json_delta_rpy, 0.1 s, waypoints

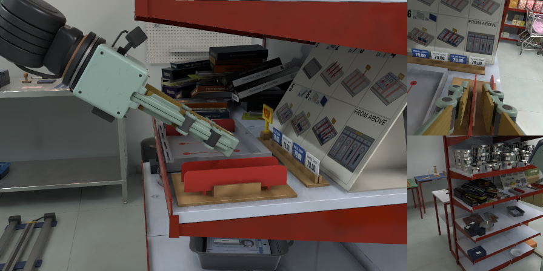R 883 -741 410, 84 -1 -53, -1 -100 1, 24. Base. Camera 745 -1328 599, 18 94 -29, 98 -18 0

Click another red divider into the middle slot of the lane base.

{"arm": {"position": {"x": 10.8, "y": -0.3, "z": -24.0}, "rotation": {"roll": 0.2, "pitch": -0.5, "yaw": -0.1}}, "base": {"forward": 0.0, "left": -0.3, "turn_left": 0.0}}
